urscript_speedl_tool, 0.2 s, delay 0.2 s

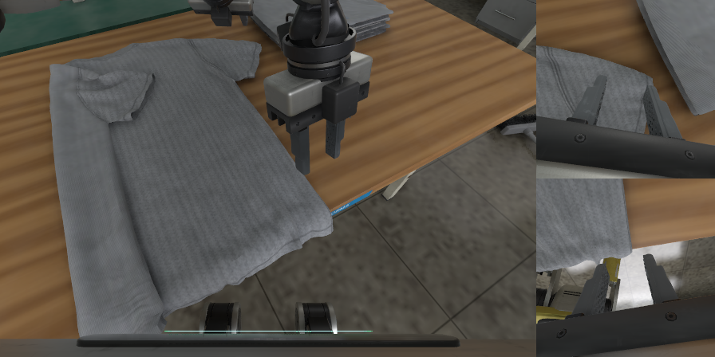R 68 276 216, 13 97 -22, 84 1 54, 42. L -79 275 595, 5 72 69, 100 0 -7, 44. Base. Head 0 57. Camera 375, 0 84 54, 100 0 0

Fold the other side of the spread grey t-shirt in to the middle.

speedl(in_tool([0.003, -0.004, 0.000, -0.04, -0.02, -0.03]), a=5) # right
rq_move(159) # right
speedl(in_tool([-0.004, -0.006, 0.003, 0.04, 0.00, -0.03]), a=5) # left
rq_move(152) # left
set_base([0.000, 0.000, -0.06])
set_head([0.00, 0.00])
